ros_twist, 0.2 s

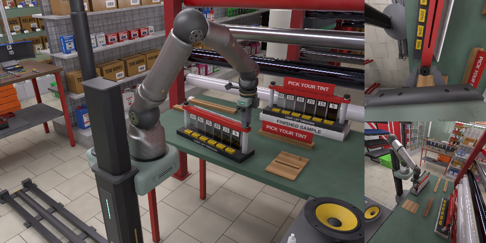R 368 -251 165, 0 -1 -100, 99 12 0, 35. Base. Camera -654 -767 715, 69 58 -43, 63 -78 -4

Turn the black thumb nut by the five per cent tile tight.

twist: {linear: {x: 0.000, y: -0.002, z: 0.001}, angular: {x: 0.01, y: 0.00, z: 1.38}}
gripper: {position: 0.036}
cmd_vel: {linear: {x: 0.000, y: 0.000}, angular: {z: 0.00}}
